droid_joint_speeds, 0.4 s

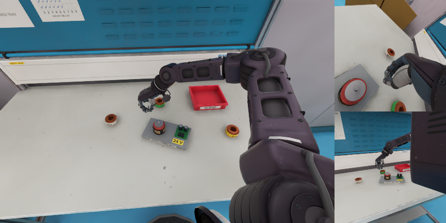R joints 97 50 -116 92 112 -36 -28, 538 -165 102, -1 0 -100, 56 83 -1, 7, tips 13 28 104, 20 47 106, 6 48 106, -8 34 50, -18 34 45. Torso joints 643. Base. Head -28 48. Camera 121 -40 563, 59 -31 -74, -47 -88 0

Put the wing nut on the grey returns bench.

[-0.47, -0.66, 0.40, -1.22, 0.35, -0.26, -0.59, 1.00, -0.001, 0.006, -0.002, 0.000, -0.002, 0.000, -0.002, -0.003, -0.001, 0.000, 0.004, -0.006, -0.001, 0.003, -0.002, 0.000, 0.000, 0.000, 0.000, 0.00, 0.00]
